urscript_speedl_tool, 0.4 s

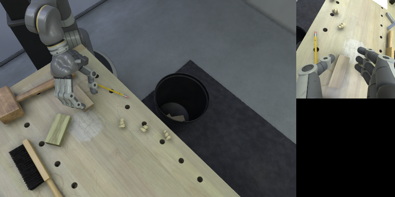R -178 734 381, 35 80 -49, -54 -26 -80, 63, tips 0 -45 176, 30 43 178, 0 42 178, -30 42 178. Camera 1664, 6 89 46, 100 -7 0

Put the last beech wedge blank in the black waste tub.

speedl(in_tool([-0.039, -0.017, 0.081, -0.01, 0.00, 0.01]), a=5)
rq_move(168)
set_thumb([0.000, 0.011, -0.001])
set_index([0.000, -0.010, -0.002])
set_middle([0.000, -0.001, -0.002])
set_ring([0.000, 0.002, -0.001])
